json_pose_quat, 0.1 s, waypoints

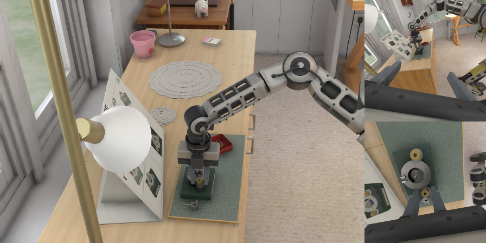R 531 -316 74, 1 -1 -100, -99 11 -1, 27. L 425 202 253, 5 -96 -27, -90 7 -44, 110. Base. Camera 487 714 1015, 7 -81 -58, -100 -4 -5
{"right": {"position": [0.531, -0.316, 0.074], "rotation": [0.001, -0.666, 0.746, -0.005], "gripper": 0.027}, "left": {"position": [0.425, 0.202, 0.253], "rotation": [0.302, 0.435, -0.667, 0.524], "gripper": 0.110}, "base": [0.000, 0.000, 0.000]}

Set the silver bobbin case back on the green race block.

{"right": {"position": [0.531, -0.316, 0.084], "rotation": [-0.001, -0.669, 0.743, -0.001]}, "left": {"position": [0.426, 0.202, 0.254]}}
